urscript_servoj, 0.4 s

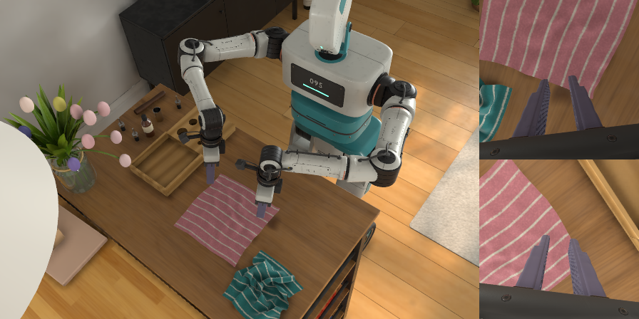R joints 106 31 -100 90 -86 86 -77, 537 -153 1018, 17 -5 -98, -70 -71 -9, 29. L joints 99 23 -89 82 95 -86 -1, 536 64 1019, 11 -11 -99, -87 -49 -4, 29. Torso joints 378. Base. Camera 1119 608 2344, -42 -44 -80, -63 77 -9
servoj([1.8516, 0.5418, -1.7421, 1.5748, -1.5045, 1.4972, -1.3370]) # right
rq_move(197) # right
servoj([1.7208, 0.3958, -1.5615, 1.4355, 1.6583, -1.5010, -0.0120]) # left
rq_move(197) # left
set_torso([0.378])
set_base([0.000, 0.000, 0.0000])

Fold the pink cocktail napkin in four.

servoj([1.8533, 0.4370, -1.7520, 1.3272, -1.3957, 1.5564, -1.0736]) # right
rq_move(177) # right
servoj([1.7326, 0.2649, -1.5557, 1.1851, 1.6897, -1.6020, -0.3927]) # left
rq_move(177) # left
